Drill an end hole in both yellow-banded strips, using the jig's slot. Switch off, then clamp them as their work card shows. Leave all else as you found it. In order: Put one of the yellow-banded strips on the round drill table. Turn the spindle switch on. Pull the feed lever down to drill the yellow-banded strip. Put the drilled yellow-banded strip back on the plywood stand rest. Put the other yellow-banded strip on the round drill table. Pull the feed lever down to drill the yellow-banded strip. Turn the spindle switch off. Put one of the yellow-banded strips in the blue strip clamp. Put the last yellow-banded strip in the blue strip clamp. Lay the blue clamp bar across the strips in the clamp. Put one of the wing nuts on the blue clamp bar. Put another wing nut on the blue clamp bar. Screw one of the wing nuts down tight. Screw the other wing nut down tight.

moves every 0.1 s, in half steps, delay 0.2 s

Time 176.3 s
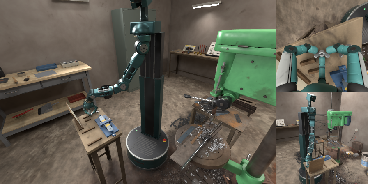C529 R382683482500600500597500477015t500485637i514508637m486508637e463613492

Rt500501497i496498496m505497495
Rt500503497i495497496m507496495
Rm506497496
Rt500504499i495497498m506496497
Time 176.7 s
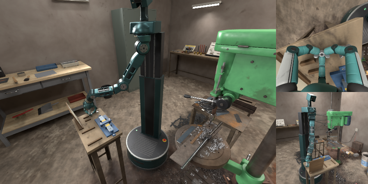C529 R382683482500600500597500477013t500485635i512507634m487508635e463613492

hold
hold
Rt500503498i496498497m507496496
hold
hold
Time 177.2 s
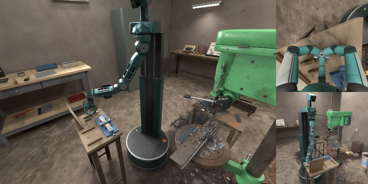C529 R382683482500600500597500477012t500486635i512507635m486508636e463613492

R500486500
R500472500
R500456500
R500446500
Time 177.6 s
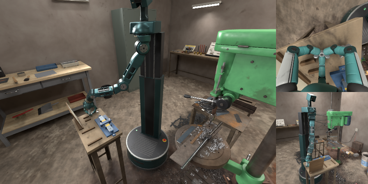C529 R382680482500600500597500477012t500486635i512507635m486508636e463613492

R500448500
R500462500
R500478500
hold
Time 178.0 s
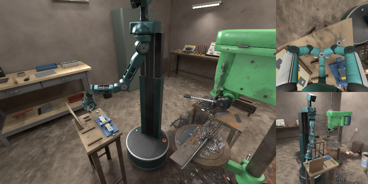C529 R382670482500600500597500477012t500486635i512507635m486508636e464614492

hold
hold
R511500490
R524498480500496500500
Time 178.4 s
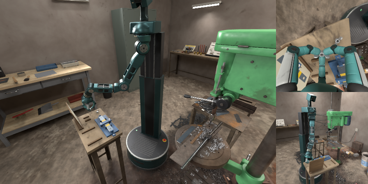C529 R382669482500600500597500477012t500486635i512507635m486508636e464614492

R545494464500492500500
R560492452500488500500
R575490444500484500500
R587488438498482499500
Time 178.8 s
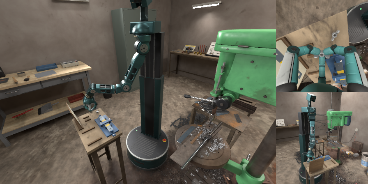C529 R391668475500600500598500482012t500486635i512507635m486508636e471617491

R591488437496480501500
R593490438496480501500
R595492440496480499500
R596494445497480497500
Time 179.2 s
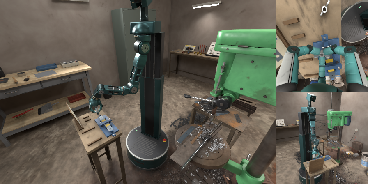C529 R410666462498600498600501497012t500486635i512507635m487508636e486622491

R587500455497480497500i496499498m507496495
R571504465497482497500
R552504475497488497500
R533502484497492497500
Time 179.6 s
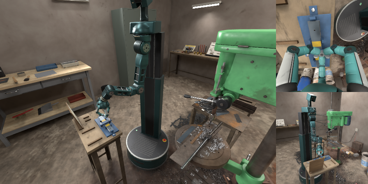C529 R430665451500600496599500512012t500486635i512507635m487508636e497625494

R517500492
R505500497
hold
hold
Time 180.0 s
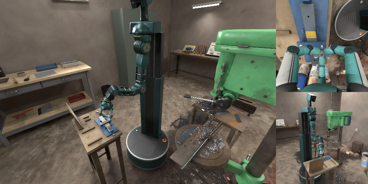C529 R433666449501600495599500515012t500486635i512507635m487508636e499625495

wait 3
R500514500501500502500i496499498
R498526501503500503500i496499498
R499528502i496499498
R500522500i496499498
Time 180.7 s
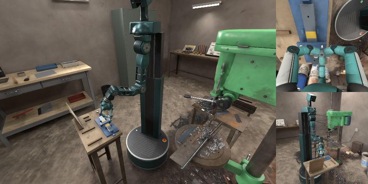C529 R433668449500600496599500515012t500486635i512507635m487508636e500625496

R500518500i496499498
R500514500i496499498
R500508500499502502500i496499498
R500504500502510501500i496499498
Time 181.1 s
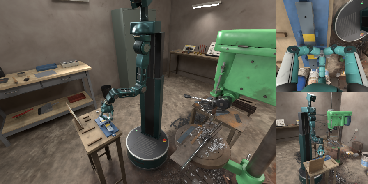C529 R433672449500600496599500515012t500486635i512507635m486508636e500625496

R500504500500526500500i496499499
R500504500500544500500i496500499
R502504501500558500500t500502499i496500499
R502504501501566498500i496500498
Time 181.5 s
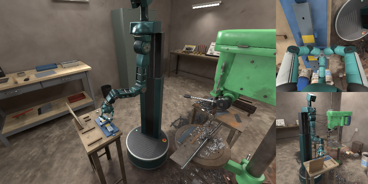C529 R433672449499600496600501502012t500487635i512507635m487508635e499625495

R502504501501570498500i496500498
R502502501502566501500i496500499
R500502500502542501500i496500499
Ri496500499
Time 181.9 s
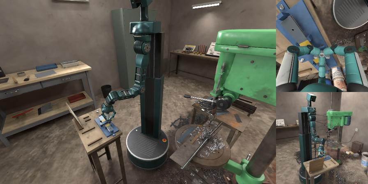C529 R433673450498600497590501456012t500486635i512507634m487508635e495624490

Ri496500499
Ri496500499
Ri496500498
Ri495500498
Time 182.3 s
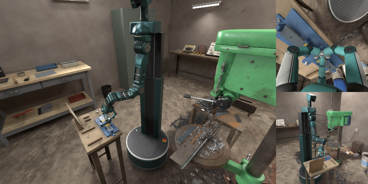C529 R433672450497600498584501445012t500486635i512507634m487508635e494624489

Ri497500499m505497497
Rt500501500i499500500m502499499
R502500501t500499500i501500500m499500500
Rt500498500i501501500
Rt500498500i502501500m499501500
Rt500497500i503501500m498501500
Rt500494500i506503501m495503500
Rt500493501i508504502m494503501
